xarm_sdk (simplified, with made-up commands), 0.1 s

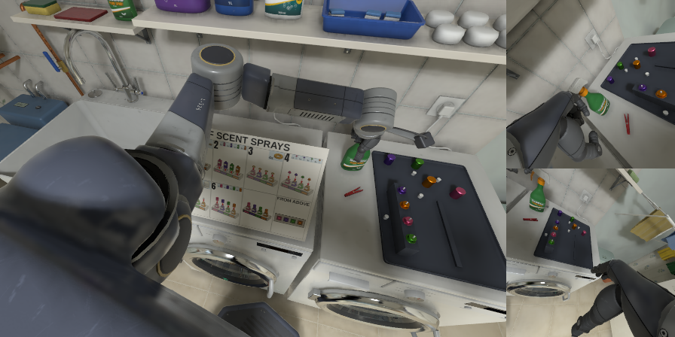R 344 -342 256, 0 0 -100, 100 0 0, 96, tips 15 -12 123, 21 106 124, 4 106 125, -13 107 122, -28 104 102. L 612 72 210, 0 0 -100, -100 -3 0, 19, tips 17 -23 106, 17 -70 108, 6 -44 74, -10 -40 66, -21 -39 60. Base. Head 39 52. Camera 92 46 677, 48 39 -79, 63 -78 0
right.set_servo_cartesian([344.3, -342.4, 255.5, -179.9, 0.0, 89.9])
right.set_gripper_position(850)
right.move_thumb(15.0, -12.1, 123.1)
right.move_index(21.1, 105.7, 124.2)
right.move_middle(4.0, 106.3, 125.3)
right.move_ring(-12.5, 106.7, 121.6)
right.move_little(-28.1, 104.4, 102.2)
left.set_servo_cartesian([611.9, 71.6, 210.0, 179.8, 0.1, -88.3])
left.set_gripper_position(167)
left.move_thumb(16.8, -23.2, 106.4)
left.move_index(16.8, -70.1, 108.1)
left.move_middle(6.5, -43.8, 73.7)
left.move_ring(-9.5, -40.3, 66.1)
left.move_little(-21.4, -39.4, 59.6)
base.move(0.0, 0.0, 0.0)
head.move(39.0, 51.9)

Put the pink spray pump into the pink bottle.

right.set_servo_cartesian([344.1, -342.3, 254.9, -179.9, -0.1, 90.0])
right.move_thumb(14.9, -12.0, 123.1)
left.set_servo_cartesian([611.2, 19.8, 195.6, 179.9, 0.0, -88.4])
left.move_index(16.7, -70.1, 108.1)
left.move_middle(6.5, -43.9, 73.3)
left.move_ring(-9.5, -40.2, 65.8)
left.move_little(-21.5, -39.5, 59.5)
